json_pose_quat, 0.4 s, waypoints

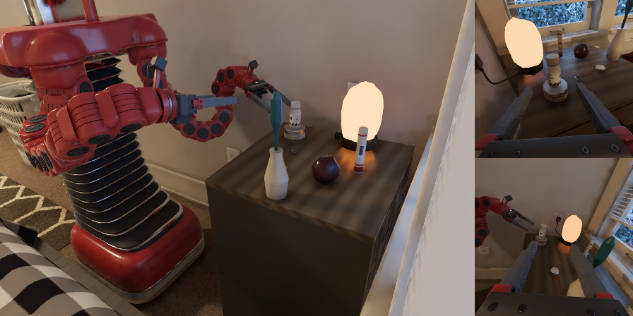R 649 -87 236, 21 96 -19, 97 -18 14, 60. L 598 284 95, 90 -29 -32, -31 -95 0, 80. Camera 1101 -645 468, -53 70 -48, 82 57 -6
{"right": {"position": [0.649, -0.087, 0.236], "rotation": [0.365, -0.564, -0.526, -0.522], "gripper": 0.060}, "left": {"position": [0.598, 0.284, 0.095], "rotation": [0.092, 0.802, -0.124, 0.577], "gripper": 0.080}}

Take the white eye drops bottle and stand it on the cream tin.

{"right": {"rotation": [0.363, -0.564, -0.527, -0.521]}, "left": {"position": [0.577, 0.293, 0.101], "rotation": [0.093, 0.804, -0.129, 0.574]}}
